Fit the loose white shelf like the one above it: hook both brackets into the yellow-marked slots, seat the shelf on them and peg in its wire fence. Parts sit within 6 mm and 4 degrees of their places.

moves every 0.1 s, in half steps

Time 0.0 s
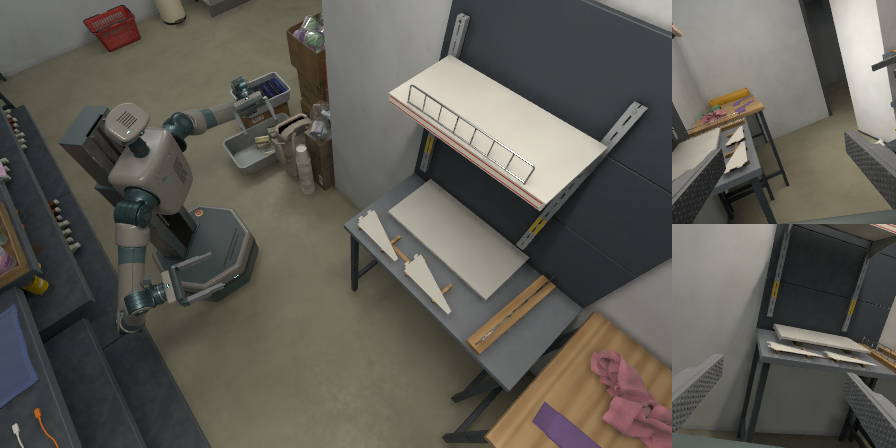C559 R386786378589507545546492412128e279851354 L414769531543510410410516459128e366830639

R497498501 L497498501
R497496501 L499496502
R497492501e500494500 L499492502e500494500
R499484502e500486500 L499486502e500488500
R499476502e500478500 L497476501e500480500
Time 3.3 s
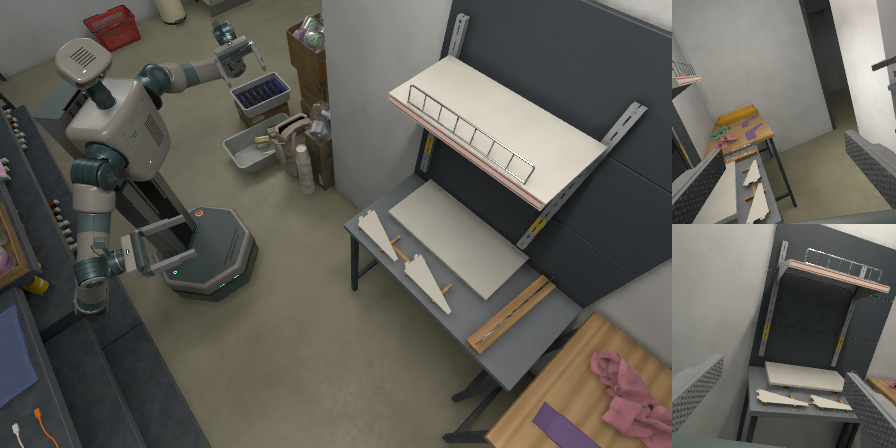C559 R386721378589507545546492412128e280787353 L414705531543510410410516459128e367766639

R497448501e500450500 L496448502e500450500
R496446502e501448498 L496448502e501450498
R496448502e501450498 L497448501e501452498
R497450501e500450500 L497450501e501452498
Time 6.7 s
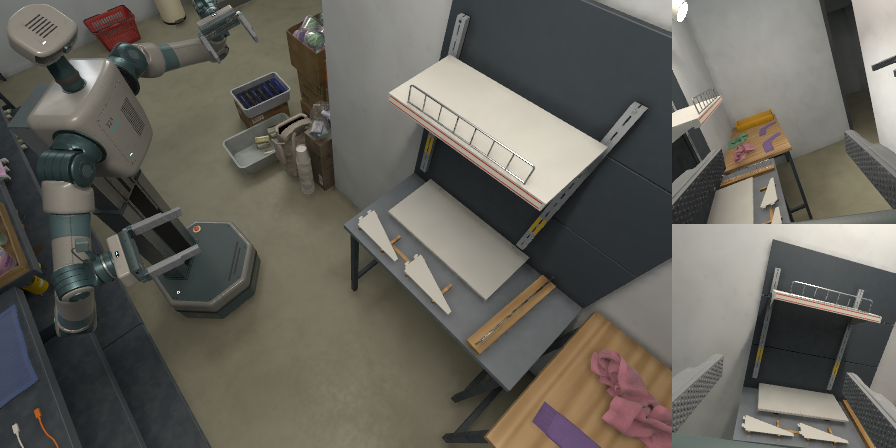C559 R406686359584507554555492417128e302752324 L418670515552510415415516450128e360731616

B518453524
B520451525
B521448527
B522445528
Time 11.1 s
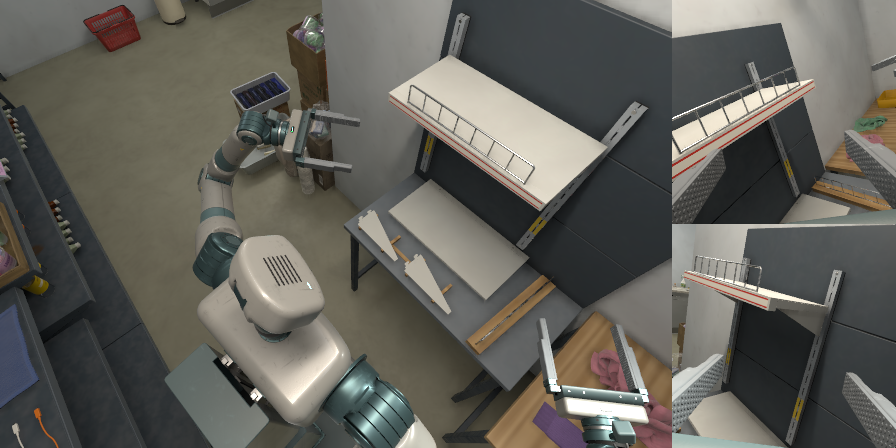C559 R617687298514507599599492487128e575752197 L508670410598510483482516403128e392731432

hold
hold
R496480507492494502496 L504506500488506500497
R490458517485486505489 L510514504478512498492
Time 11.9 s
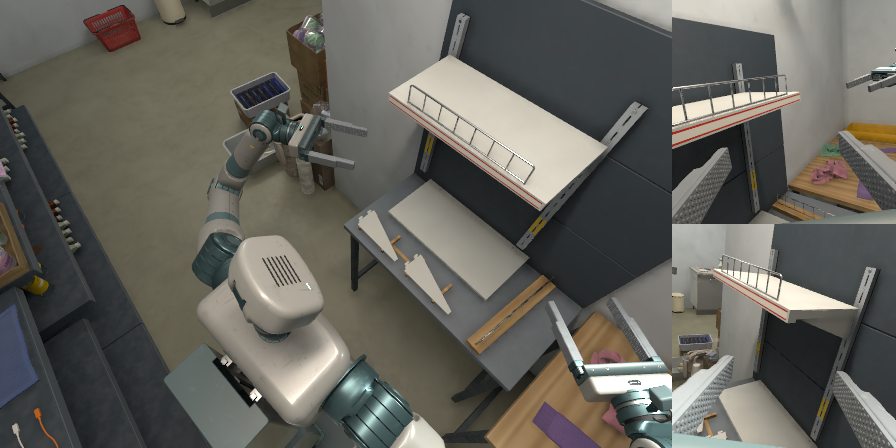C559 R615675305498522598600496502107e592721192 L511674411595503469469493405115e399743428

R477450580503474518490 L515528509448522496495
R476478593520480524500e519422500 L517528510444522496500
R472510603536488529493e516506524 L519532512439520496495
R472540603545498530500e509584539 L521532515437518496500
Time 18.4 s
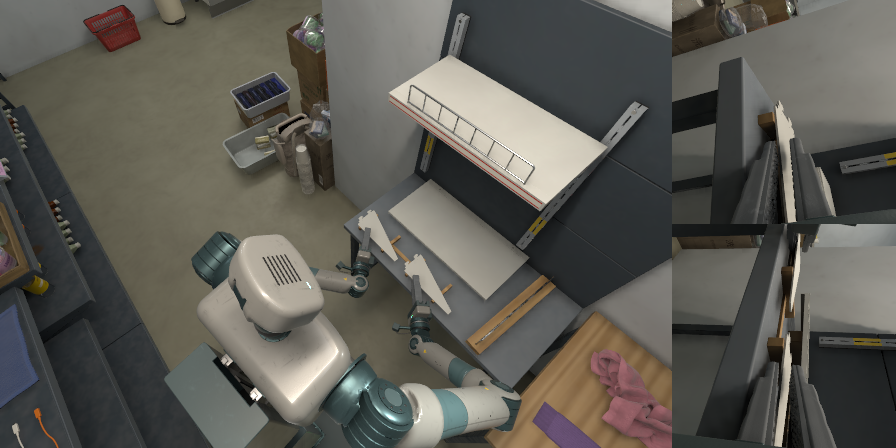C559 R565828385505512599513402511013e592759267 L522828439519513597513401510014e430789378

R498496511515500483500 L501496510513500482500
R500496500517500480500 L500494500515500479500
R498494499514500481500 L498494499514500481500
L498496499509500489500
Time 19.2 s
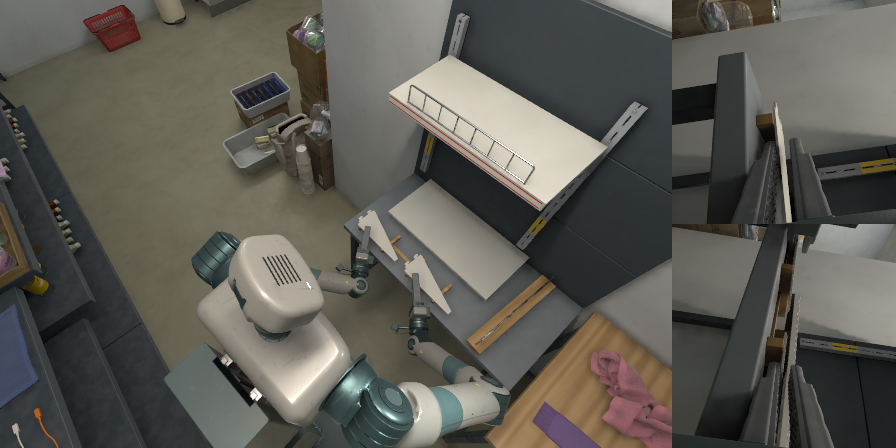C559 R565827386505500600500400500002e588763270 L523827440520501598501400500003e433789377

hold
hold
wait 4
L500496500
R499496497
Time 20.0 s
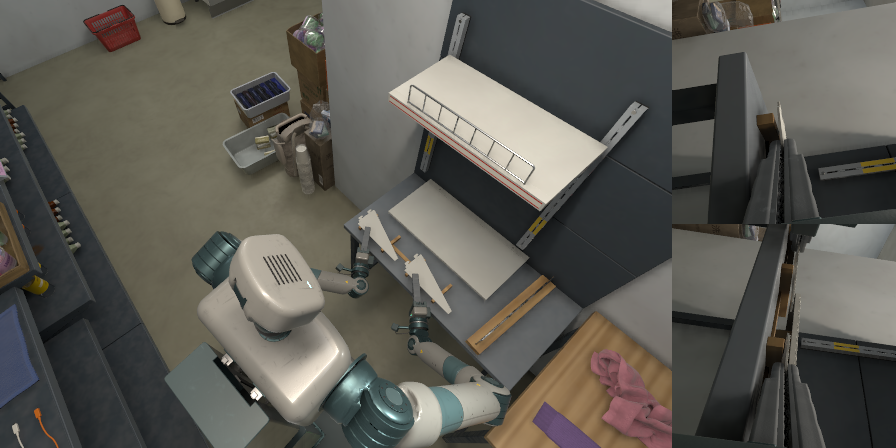C559 R566827386506501600501400501003e588763270 L523827440520501598501400501002e433789377

hold
hold
R497496498501500498500
hold
R498494499 L498492499
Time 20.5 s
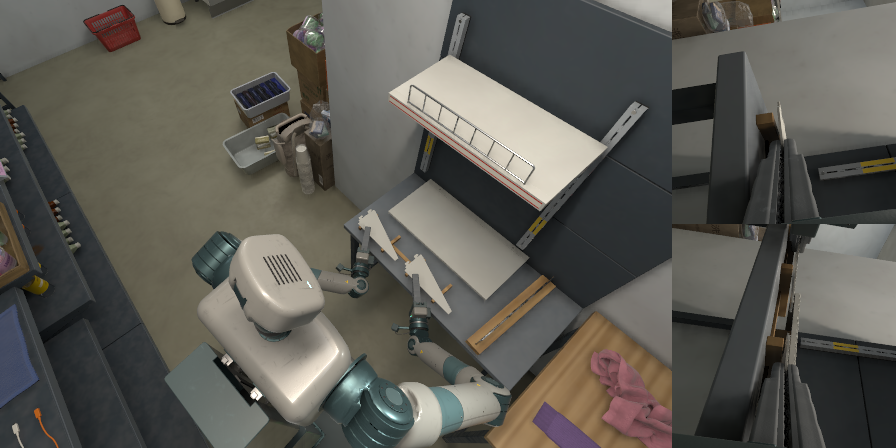C559 R566827386506501600500400501003e588763269 L523827440520501598501400500002e433789377

R500472500501504506500e510490499 L499472497502504504500e488494519
R503448499503510511500e519484488 L501448498503508511500
R510426499502516520500e524480477 L505426503502514520500
R522416499505520526500e522480471 L513418510503520525500
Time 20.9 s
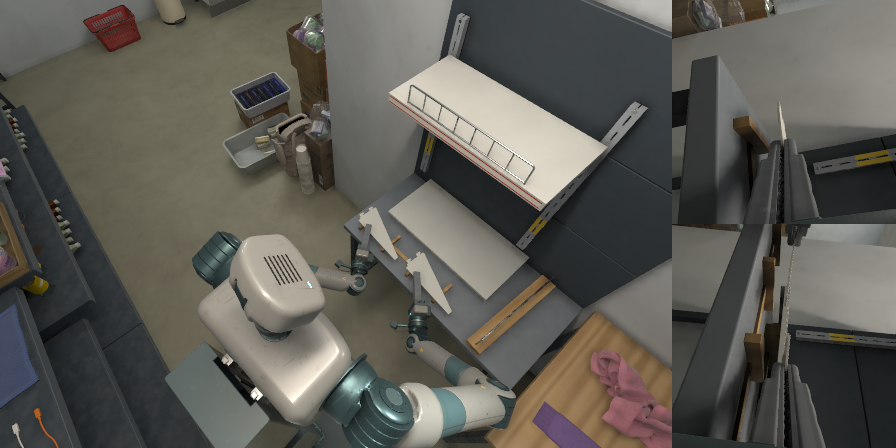C559 R566820386511501599507400500003e591761267 L523820440524502597508400500002e428788382

R538422500506522532500 L519422519504524531500
R549436500505524534500 L525436527505526534500
R558448498504526535500 L529448529504526535500
R558450498506526536500 L531450530505526534500
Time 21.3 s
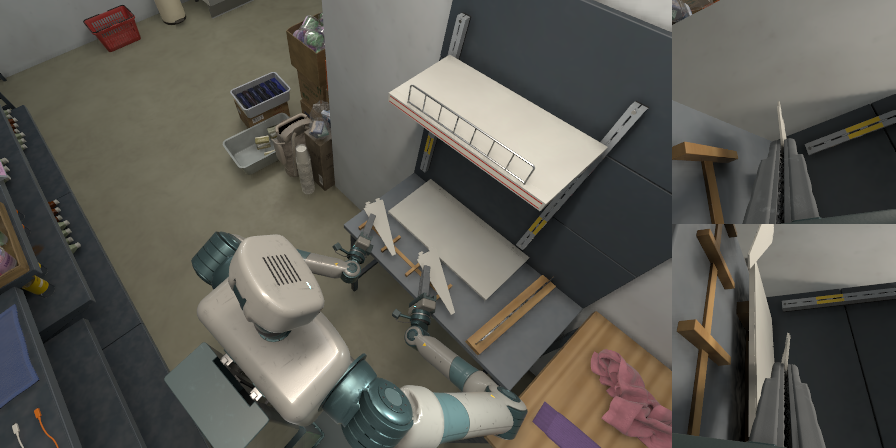C559 R575808386526502597528404495003e594758262 L528808445538507592529404495002e421781394

R558450498506526536500 L531452530504526535500
R558450498506526536500 L528452531504526535500
R558450498504526535500 L528452531504526535500
R559452496504526535500 L528454531504526535500
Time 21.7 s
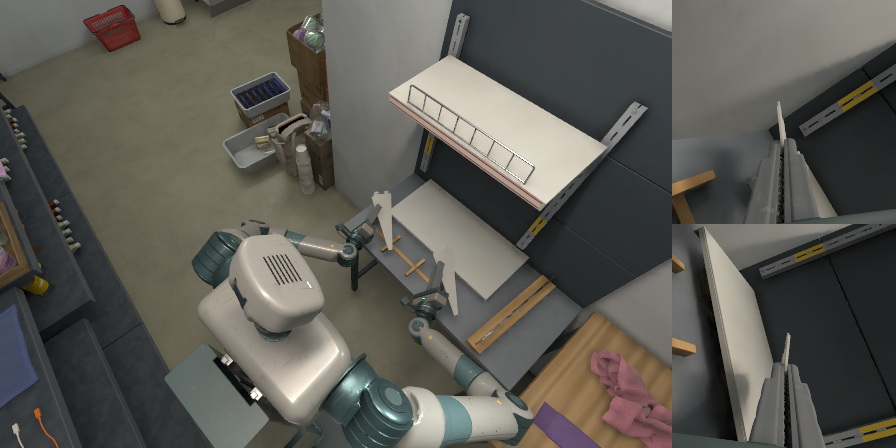C559 R585801386539507592546412487003e596755259 L533801450549514586546412488002e417773406

R556452497505526534500 L529452529504526535500e496434572
R556454497504528535500 L527454528504526535500e500430573
R556454497504528535500 L527452528504526535500
R556454497504526535500e518474509 L524454529504526535500
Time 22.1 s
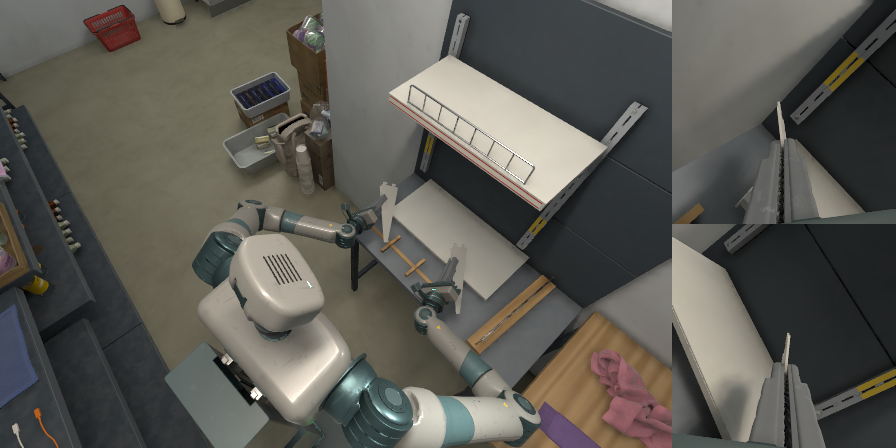C559 R597792385553517583564428474003e599752259 L539792456559526576564428475002e416761419

R554452496504526535500e520472510 L524452529504526535500
R555452494504526535500e519472512 L525454527502526534500
R554454496504526535500e518474513 L524454529501526536500
R554454496505526534500e517472515 L524454529503526537500
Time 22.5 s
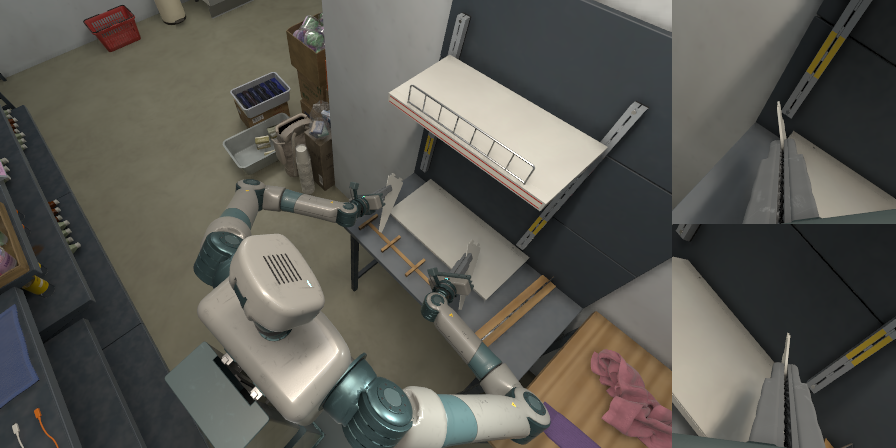C559 R607784385561528574573445461003e602747260 L544785462563539567574445462002e418746430

R554454496504526535500 L524452529504526535500
R553454495504528535500 L522452530504526535500
R551454494506526536500 L523454528503526537500
R550454495504526535500 L523454528503526537500
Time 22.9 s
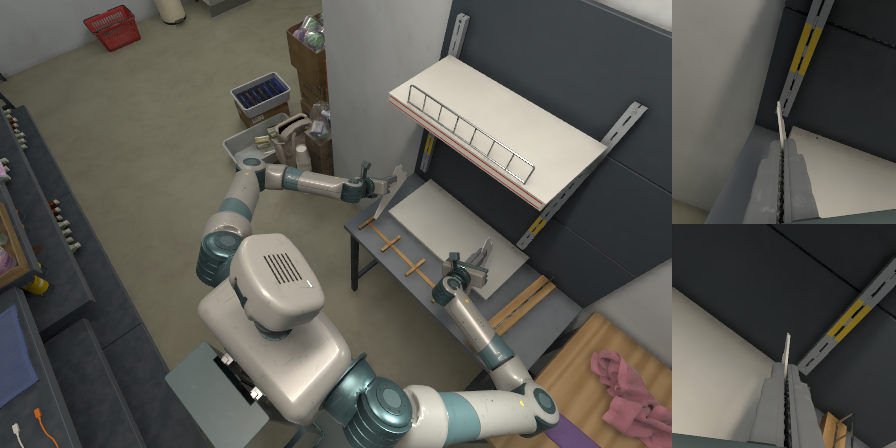C559 R616777385565539566576461448003e605741262 L548778467563551558577461450002e422730439

R553454495504526535500 L523454528503526537500
R551454494504526535500 L520452529502526534500
R551454494504526535500 L520452529503526537500
R551456496504526535500 L522454530503526537500
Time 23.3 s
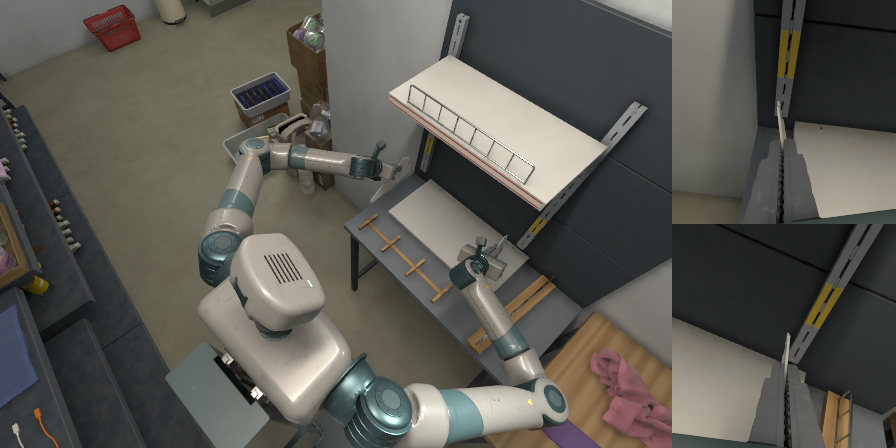C559 R626769384564553556573480435003e608735265 L552770473559564549575480436002e429714444

R558456505504526535500 L530454535504524535500
R564460514504524531500 L539458543503522530500
R568470530503518523500 L551468550503516523500
R570482543502510513500 L560482555502510513500
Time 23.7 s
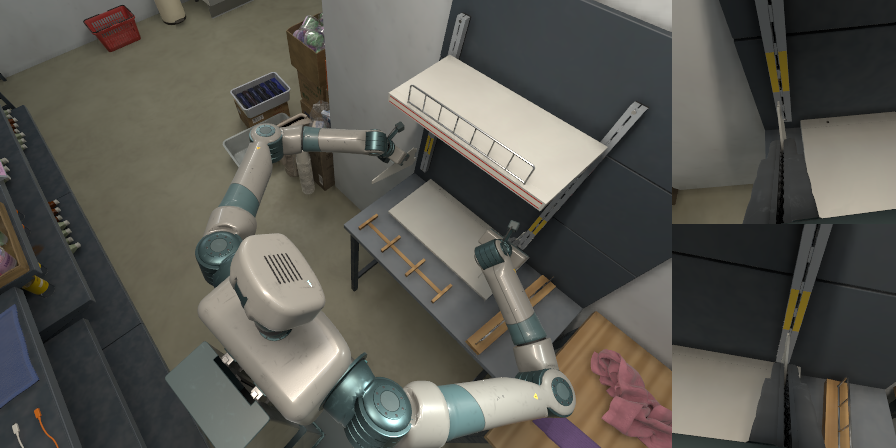C559 R639762387559565547564498423003e610729271 L560763481550576542566498425002e441702445

R563492546 L557492549
R551496539 L548496541502500501500
R529494522 L529494522
hold
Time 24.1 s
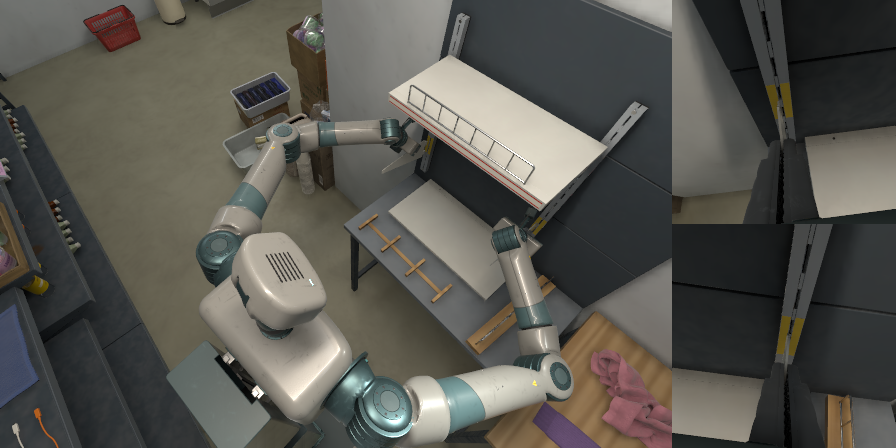C559 R649762394558567546562500422003e610726278 L570762490549577541564500423002e453701443

hold
hold
hold
hold
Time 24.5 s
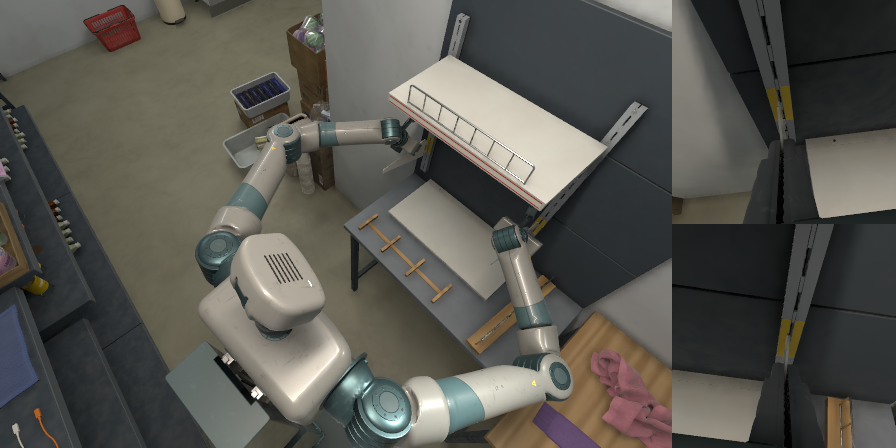C559 R649761394559566547562500422003e610727278 L570762490549577542565500424002e453701442

hold
R499498497
L498498496
R498498496
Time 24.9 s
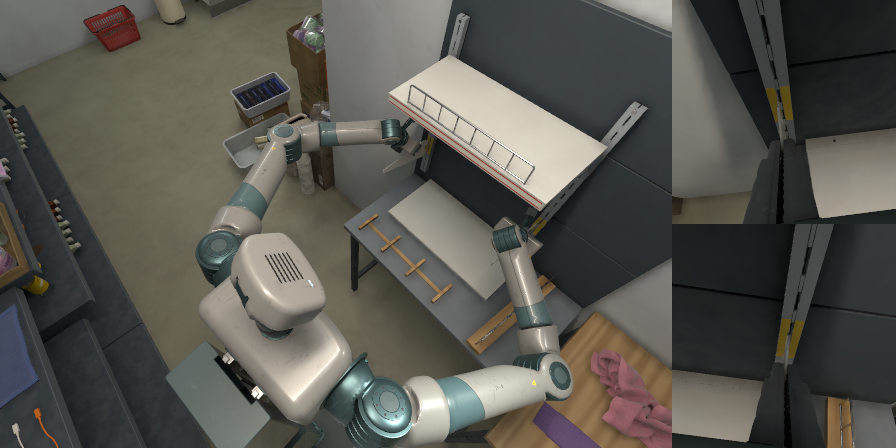C559 R649762394558566546562500422003e610727278 L570762490549577542565500424002e454701442

hold
hold
hold
R504492498 L503492499
R510490499 L506490501
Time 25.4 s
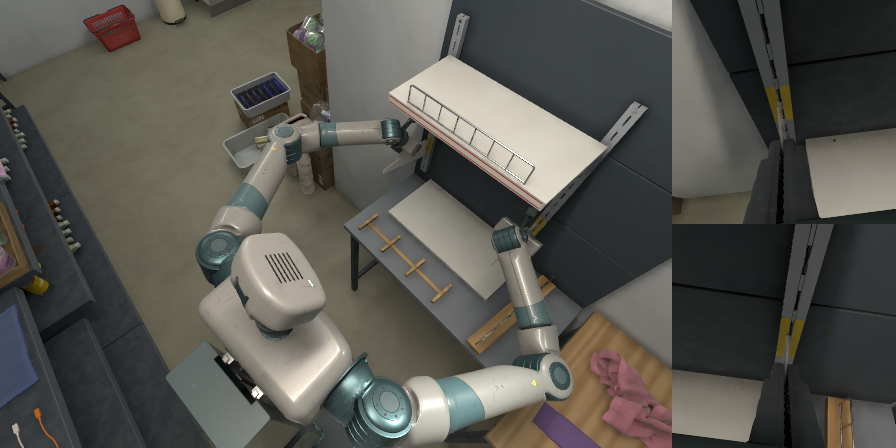C559 R649762394558566546562500422003e610727278 L570762490549577542565500424002e454702442

R512490503 L510490506
R513494506 L510492506
R511494509 L512494507
R511494509 L511494509
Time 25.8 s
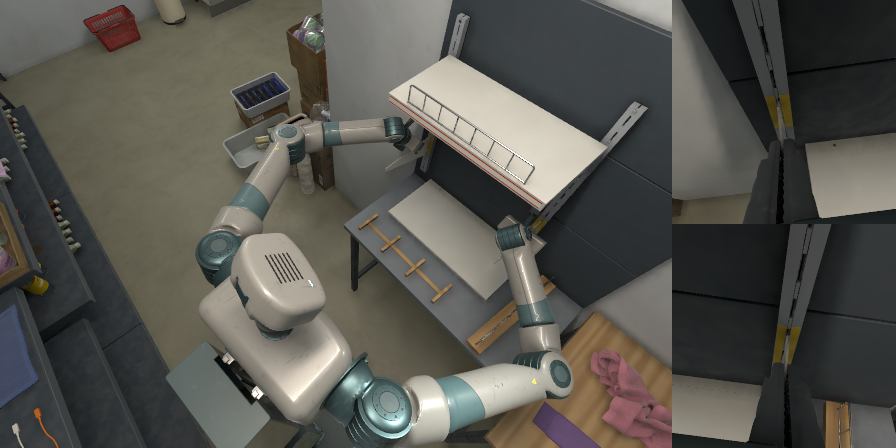C559 R652761395558567546562500422003e610726279 L573762491549577541565500424002e457701442

R511494509 L509494508
R509496508 L509494505
R504496505 L505496503
R502498501
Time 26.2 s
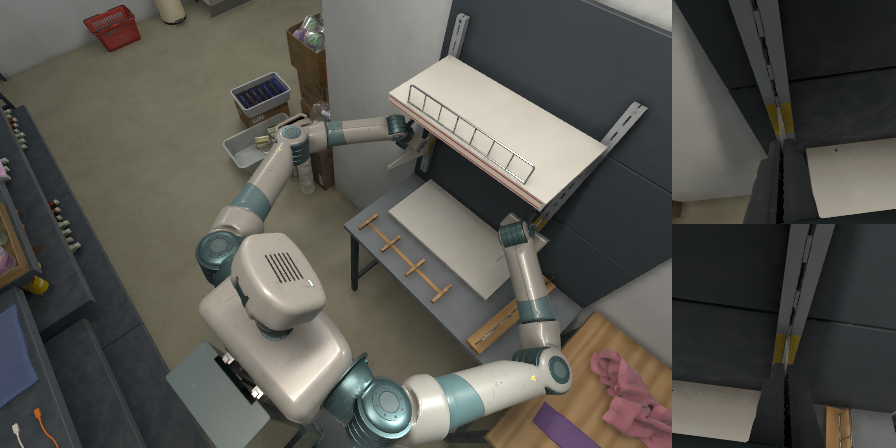C559 R654761397558567546562500422003e610725281 L575762493549577542565500424002e460701441

R498502499 L498502499
R497506498 L497506498
R497510498 L498512496
R497512498 L498512496
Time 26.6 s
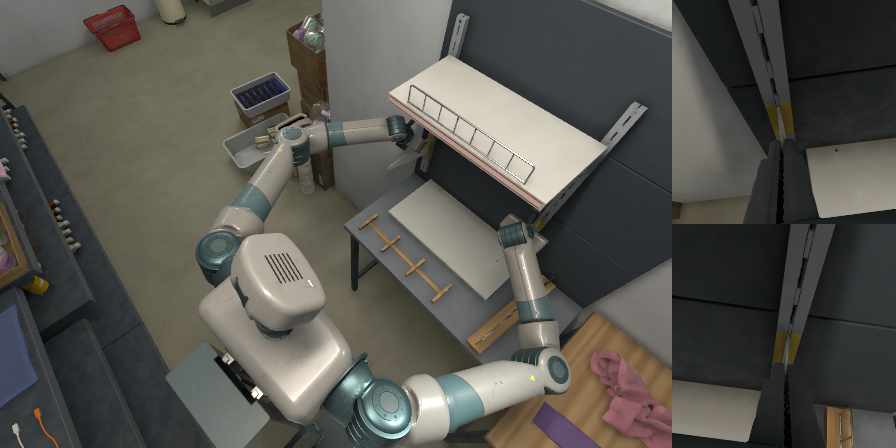C559 R655762397559566546562500422003e610726281 L575763493549577542565500424002e460702440

R497512498 L498512496
R495510497 L496510495
R493508493 L493504493
R489506491499500502500 L491500492
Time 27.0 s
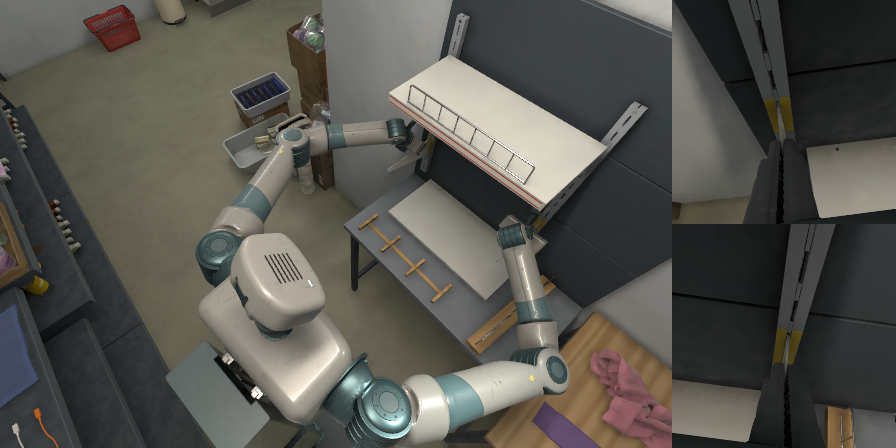C559 R655764397559566547562500422003e609727281 L575765493549576542565500424002e460703440

hold
L489498491
hold
hold
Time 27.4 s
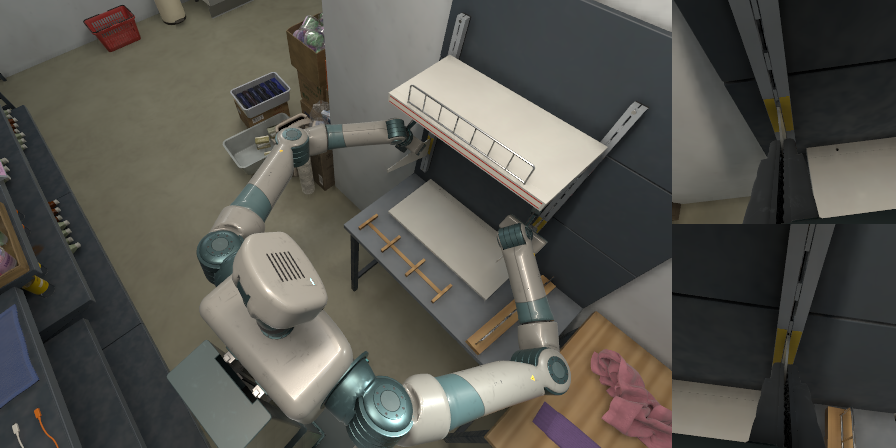C559 R655764397559566547562500422003e610727280 L575765493549576542565500424002e459703441

R495502497
R500500500
R502502501
R500500500
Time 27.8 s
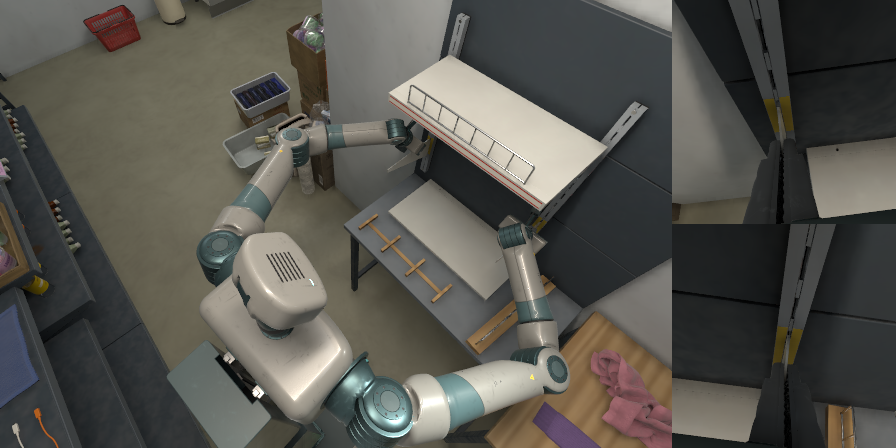C559 R655765398558567546562500422003e609727281 L575765493549576542565500424002e459704441

R500502500
R501504498
hold
R499502497
R496500495
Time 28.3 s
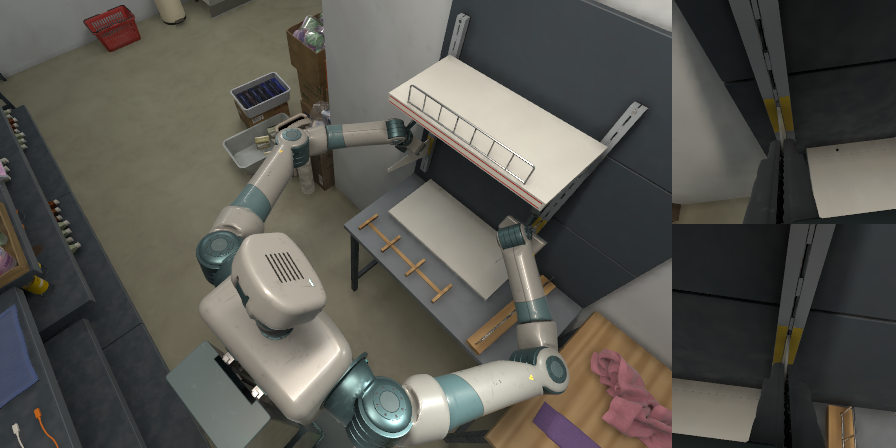C559 R655765398559567546562500422003e609727281 L575765493550576542565500424002e459704440

R493500493
hold
L489498491
hold
hold
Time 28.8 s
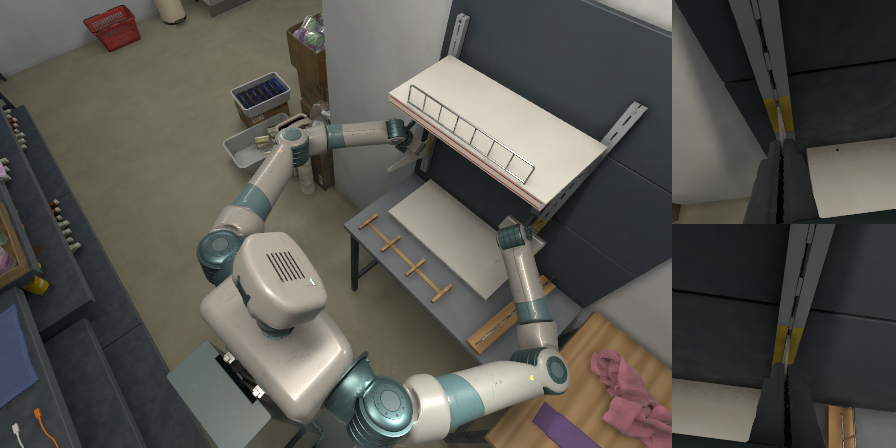C559 R655765397559566546562500422003e609727281 L575765493550576542565500424002e459704441

R493502496499500502520 L491500492499500502520
hold
L493496496499500502500
hold
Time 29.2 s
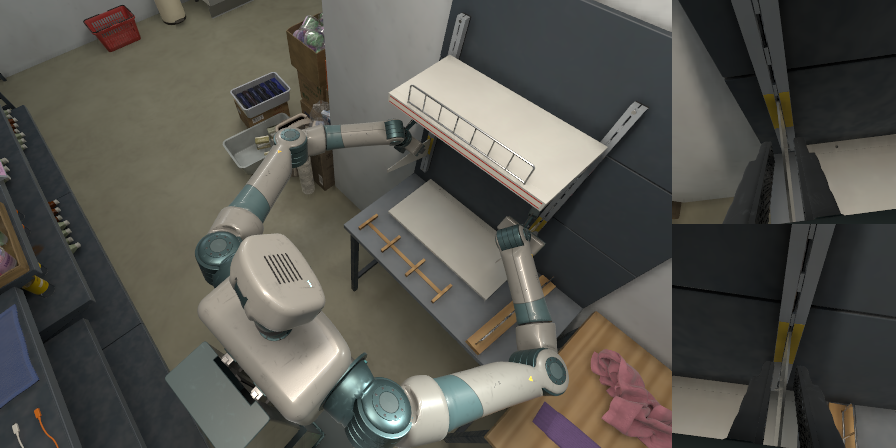C559 R654766397558567546562500422023e609727281 L574765492549576542565500424022e458704441

R494492494 L494492494
R480476483 L483476485
R463458468 L467454473
R445444457 L452436459
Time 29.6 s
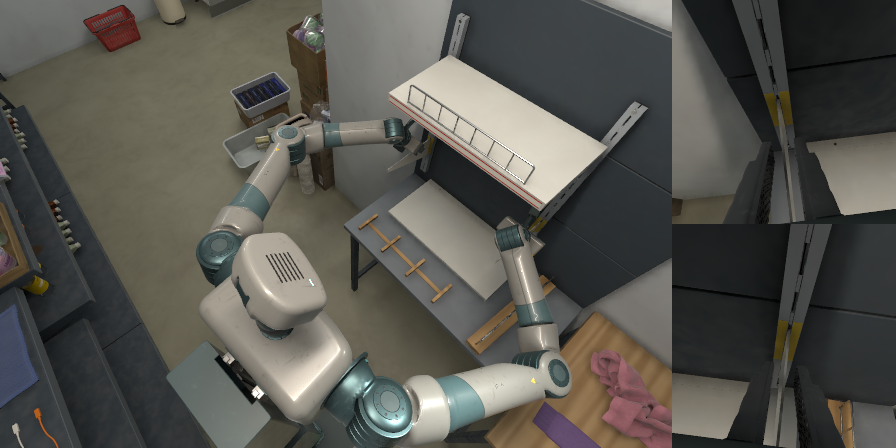C559 R651763395558567546562500422023e610726278 L572762490549577542565500424022e455702442

R433446445 L436438447e435468519
R422458436 L424452437e426474518
R415474429500500500500 L415472429e421482515
R408486425 L411484424
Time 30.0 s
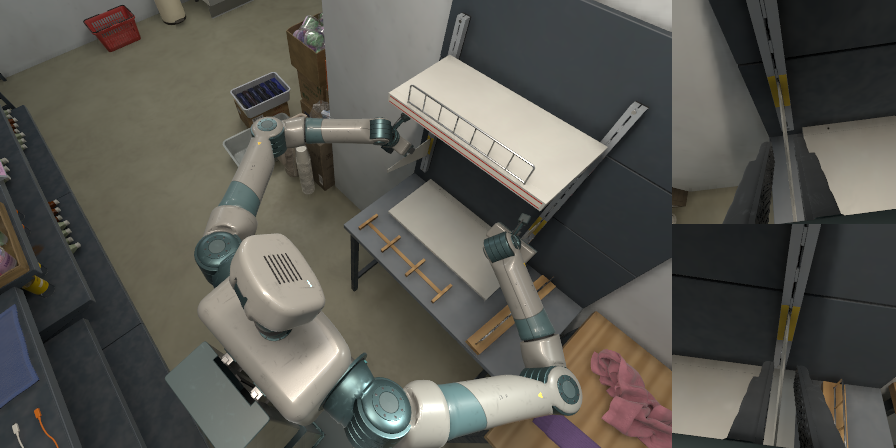C559 R639755385558567546562500422023e612725270 L561753482549576542565501424022e441696446

R407490422 L407492422
R408492420 L405496421
R416494430 L416494430
R433494445 L433496445
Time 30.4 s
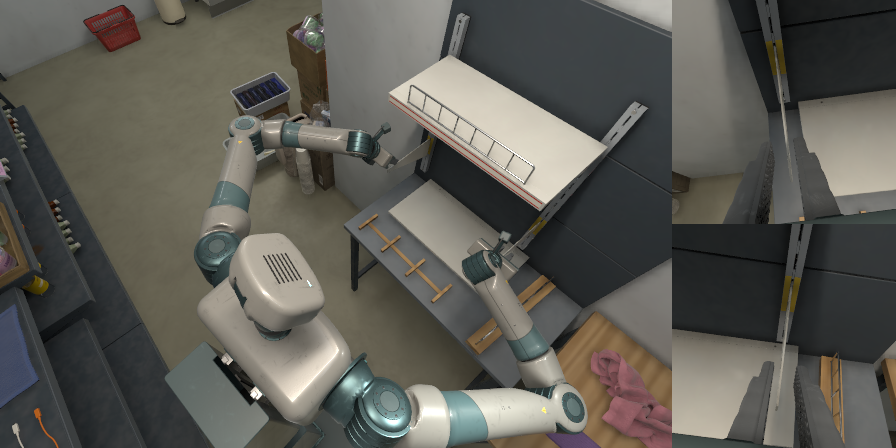C559 R623753372558566547562500422023e612726261 L544751468549576542565500424022e424696447

R455492470502502501503 L453498457502498497500
R474488500507506504500 L469504467507490488500
R483482525511508505500 L478510468517482475505
R482480536516510505500 L478522463525476464500
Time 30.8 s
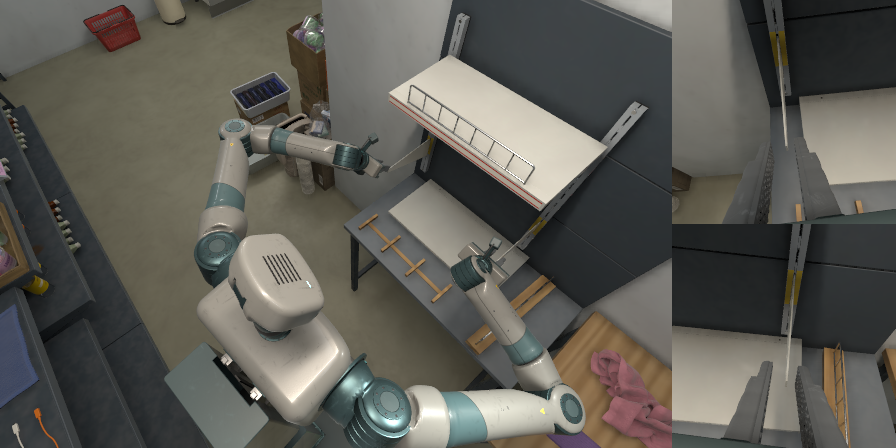C559 R615751369559566548560504420026e612728263 L535752460552571548569499427027e418699446

R480480544520512505508e485528547 L479532461527474453504
R477484549526516507500 L483542463526476446500
R475490553529518506505 L485552467524482442503
R474502554532520505500 L486562466522490438500e471620459
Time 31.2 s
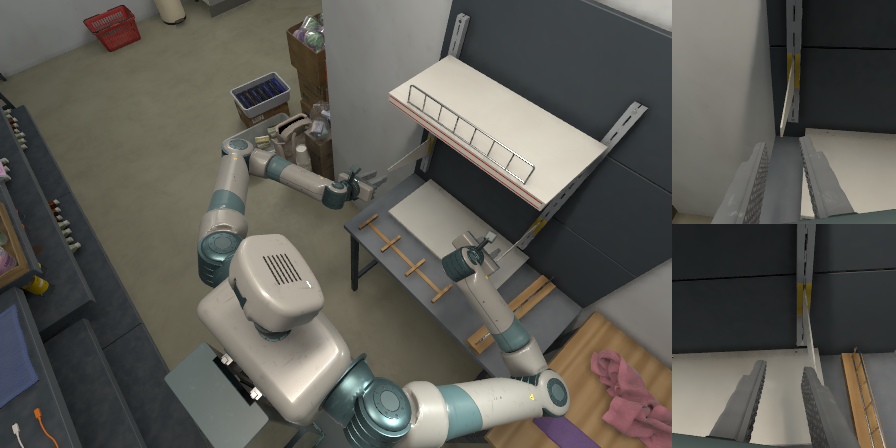C559 R611748378561560552552519417039e608733272 L532759454561543566577487437034e413718442

R471514550532520505506 L483568466520498437504
R469526547532522505500 L481572465514508436500
R468532544532524505506 L478574463508518437504
R467542538532524505500 L474574463502530440500
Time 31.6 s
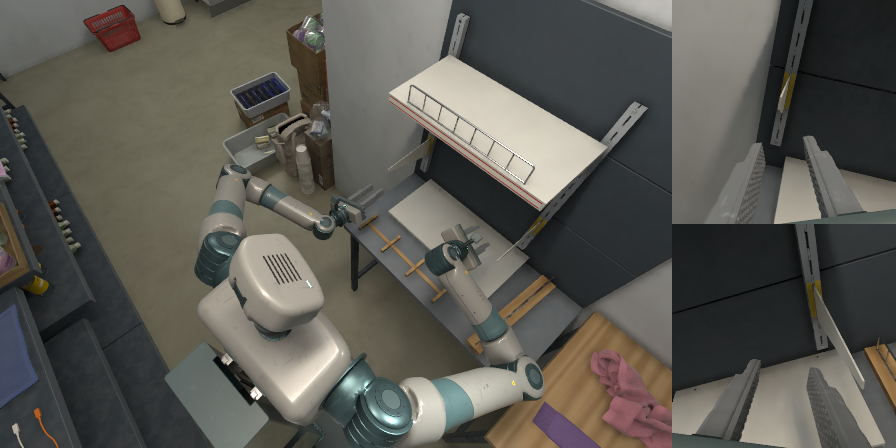C559 R606753387566552554539537416051e601744280 L529772448574511567565463434042e405737433

R466548533533524504505 L471572463497538444504e453546462
R463554526533524504500 L470566465490546452500
R462554524533524504506 L472558466483552459503
R461554518533522504500 L471550471477556469500
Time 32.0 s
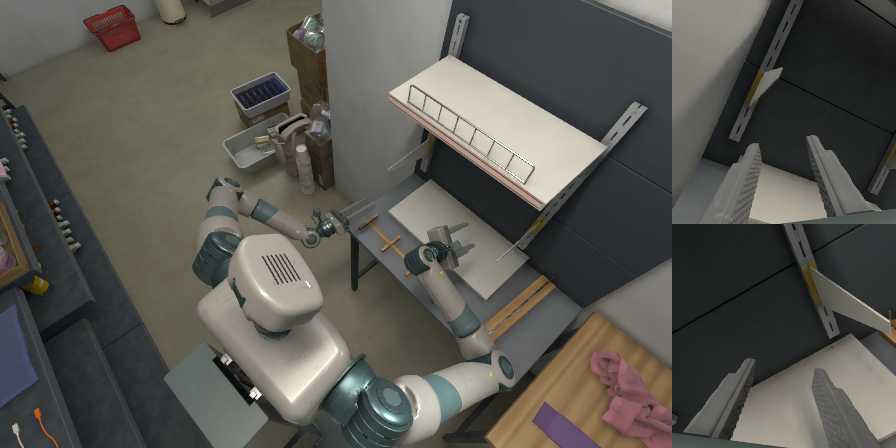C559 R600762393573543553525555420062e590756286 L524785443588487545531443424049e397744427

R458556514532522501506 L469544470472560476503
R459558510534520502500 L470536472468562483500e512474519
R458558507535518505505 L469532474466562491503
R459560505535516505500 L469524478464562497500
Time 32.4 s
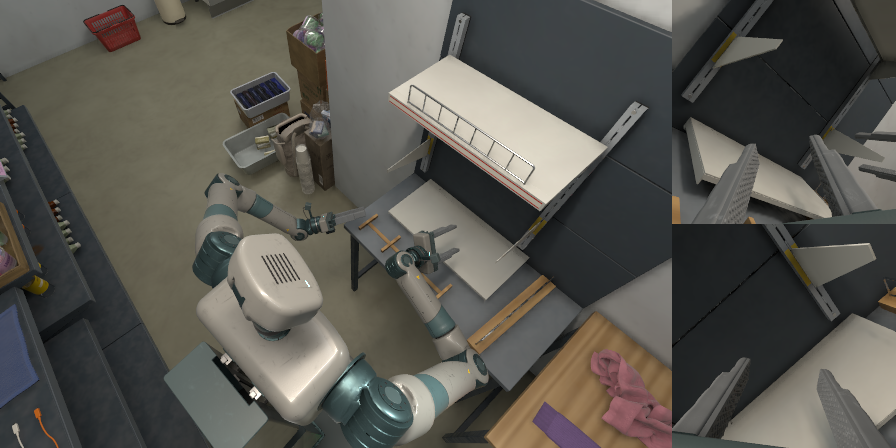C559 R592773396579534551514571431073e577768288 L518793438597481513495427432055e398740429

R459560505536514506506 L467518477464562501503
R460562504537512509500 L466512479465562507500
R460564501538508511506 L466508479465562511500
R462564500538504511500 L465504481465560516500
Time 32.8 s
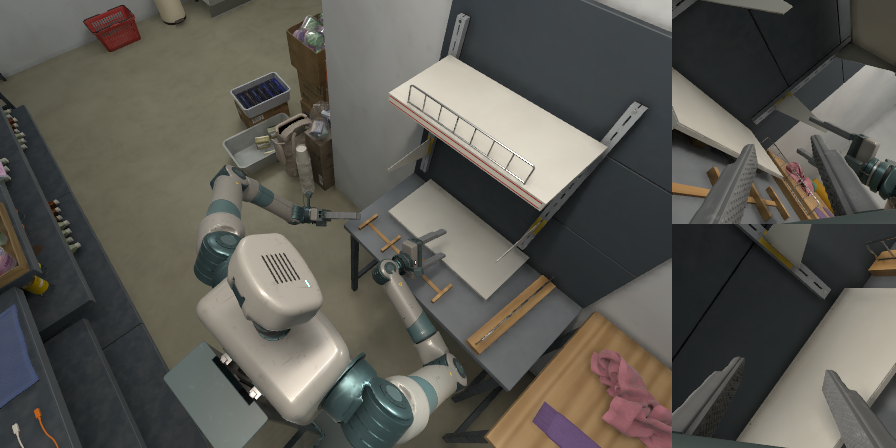C559 R585785397582526551505586449085e565777286 L511796435596483479475414456058e404736434

R464564501539502512506e456530480 L463500480465560519504
R467564501537500516500 L463496480466558521500
R468562502536498518503 L463492480468558525503
R473556502533496518500 L461488479470558526500
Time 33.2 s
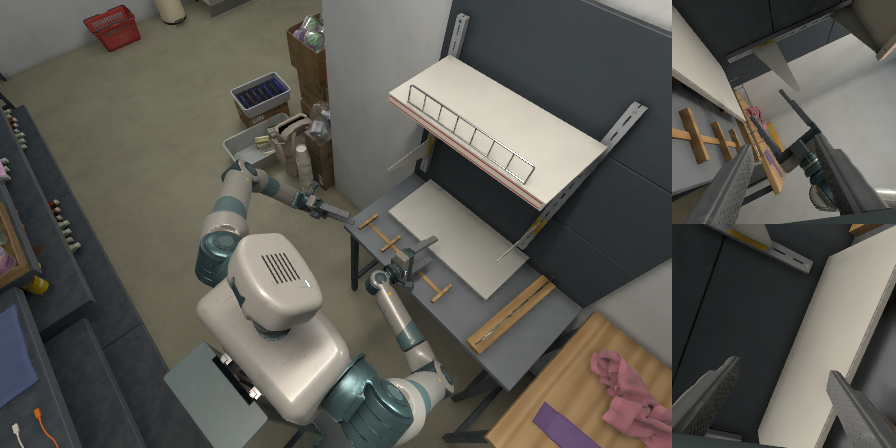C559 R578797398580520556496596471094e558782282 L504796432584487448476404485065e414733437

R477548500528496515503 L460484480472558527500
R482538498522496514500 L465484481475548525500
R487532499519496512500 L474486484481538519500
R491520499514496508500 L484490488488522512500
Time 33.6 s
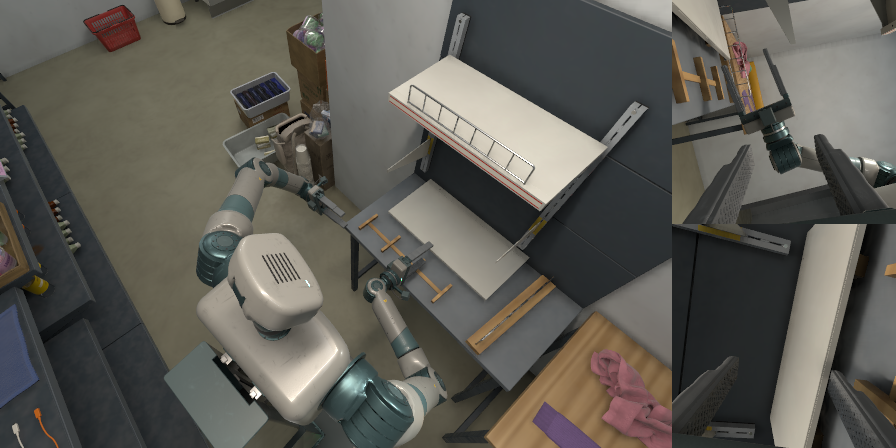C559 R575805399577518561488598486097e554785278 L498794429566489426490401506065e425733437

L493494493495512504500
hold
hold
hold
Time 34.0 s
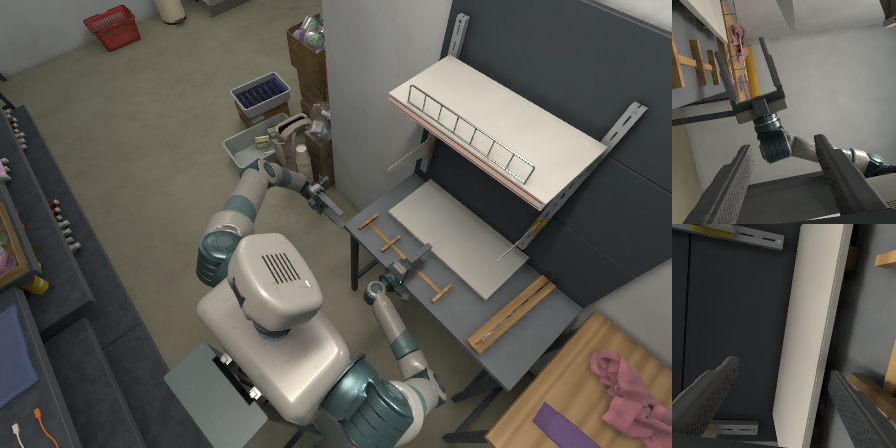C559 R574806399576517563487598489097e553785277 L497794429563488423493401509065e427734437

hold
hold
L500496496
R502496497 L501494494
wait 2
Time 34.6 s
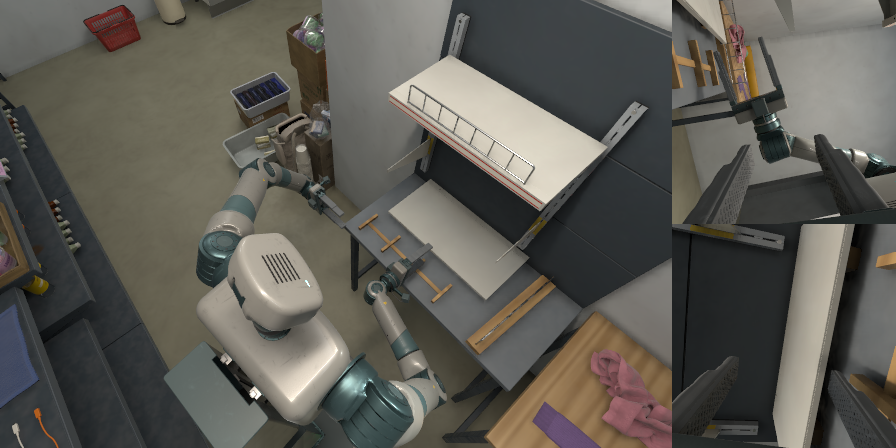C559 R575806399576517563487598489097e553785277 L497793429563488423493401509065e427733437

hold
R514508508
R529520522
R548532536e511486540
R557536544e513482548
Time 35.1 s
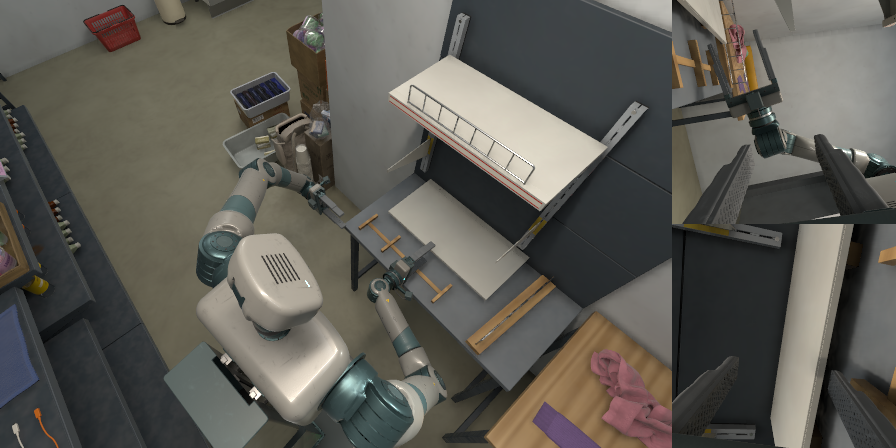C559 R578808401576517563487599489097e554784280 L497793429563488423493401509065e427733437

R558528543e513482548
R551518539e510484541
R545510534e509484539
R542508531e508484537
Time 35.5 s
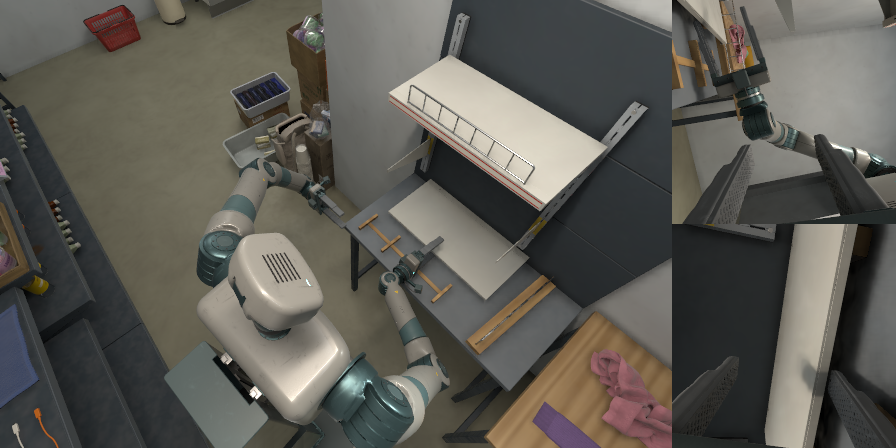C559 R589814410576517562487599489097e556781288 L497793429563488423493401509065e427733437

R539506531e506484539
R539506531e505482538
R539506531e504482540
R541506530e503482542
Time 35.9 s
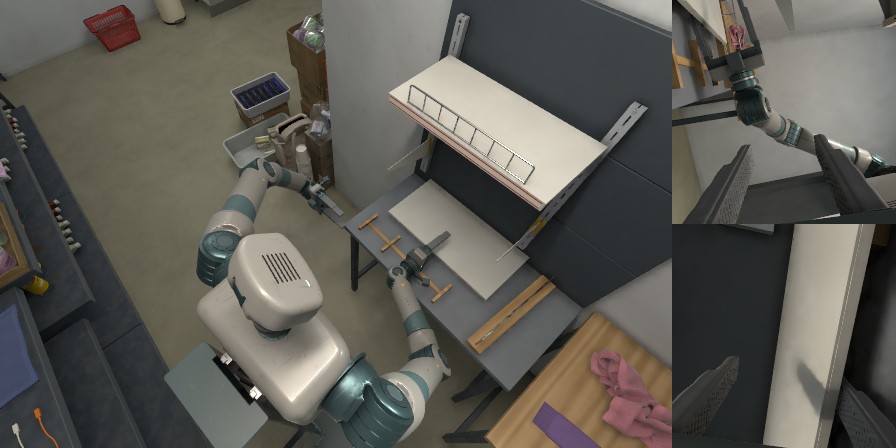C559 R597815417576517562487599489097e557778294 L497793429563488423493401509065e427733437

R539506529e501482540
R534504525e500482538
R521504515e500488526
R510500504
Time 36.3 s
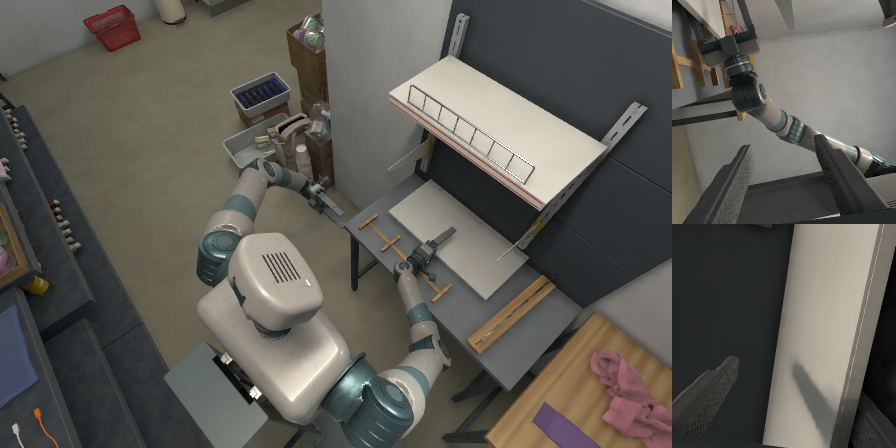C559 R603817422576517562487599489097e558775300 L497794429563488423493401509065e427733437

hold
R499496497500500500460
R499498497500502500460
R499498497500502500460
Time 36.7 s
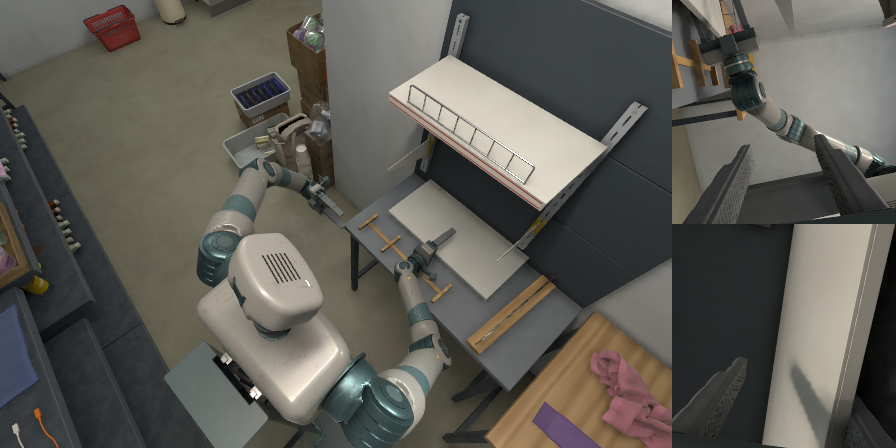C559 R603817422576517562487599489064e558775300 L497793429563488423493401509065e426733437

R501496498500500500460
R499496497500500500460
R501496498500500500474
hold
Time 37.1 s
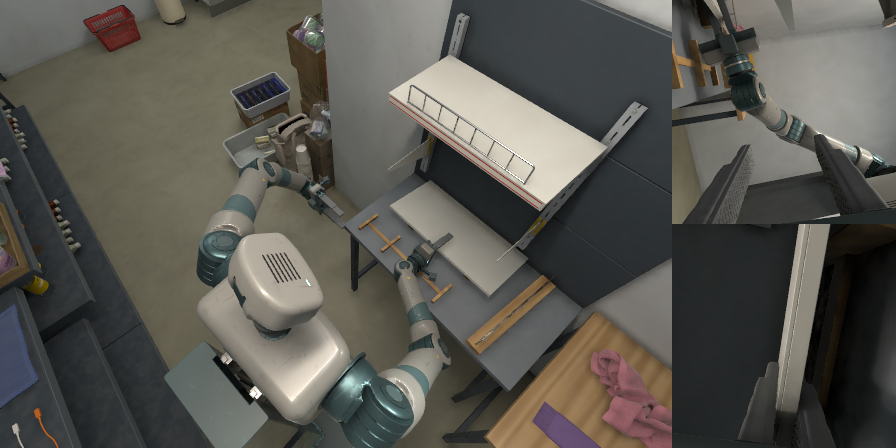C559 R603817422577517562487599489013e558775300 L497793429563488423493401509065e427733437

hold
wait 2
R503474499506500494500
R504454500510500487500
R503440499511500486500
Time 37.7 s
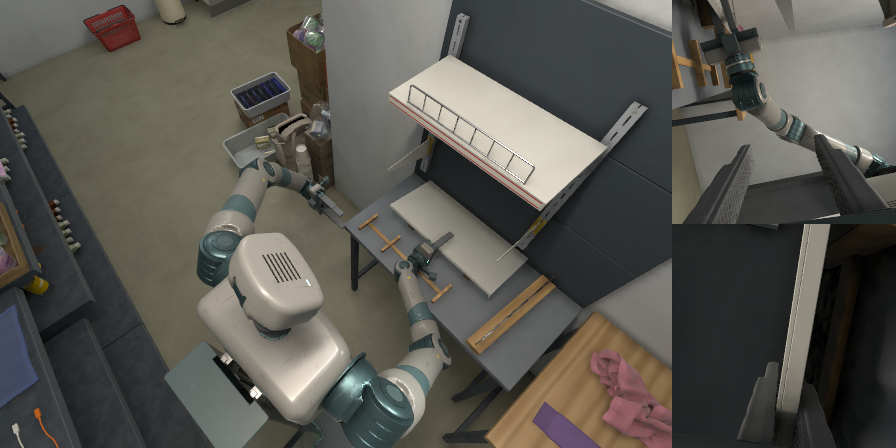C559 R603814422577513562490599492013e558775300 L497794429563488423493401509065e427733437

R496444495510500487500
R493444493510500487500
R494450491514500485500
hold
